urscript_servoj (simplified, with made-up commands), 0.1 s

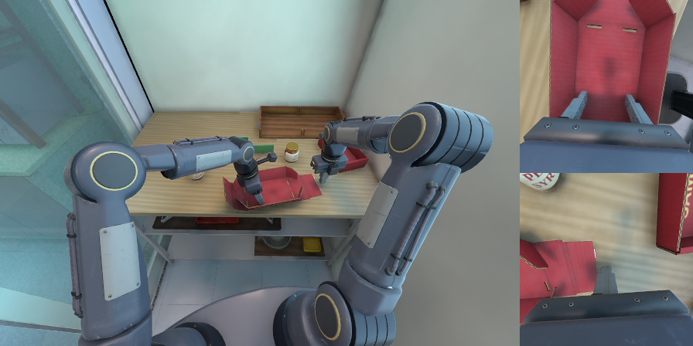R joints 7 27 -13 92 -18 55 -7, 470 -367 22, 0 -2 -100, -1 -100 2, 0. L joints -22 54 19 81 -26 53 -40, 474 -114 17, 0 -25 -97, -100 1 0, 70. Torso joints 395. Base. Camera 48 -19 607, 65 -15 -74, -23 -97 0
right: servoj([0.1136, 0.4772, -0.2217, 1.6137, -0.3089, 0.9659, -0.1283])
right: rq_move(255)
left: servoj([-0.3768, 0.9448, 0.3390, 1.4056, -0.4480, 0.9289, -0.7016])
left: rq_move(92)
set_torso([0.395])
set_base([0.000, 0.000, 0.0000])

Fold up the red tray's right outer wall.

right: servoj([0.1115, 0.4815, -0.2217, 1.6175, -0.3092, 0.9599, -0.1236])
left: servoj([-0.3745, 0.9591, 0.3307, 1.4110, -0.4555, 0.9133, -0.7003])
set_torso([0.394])
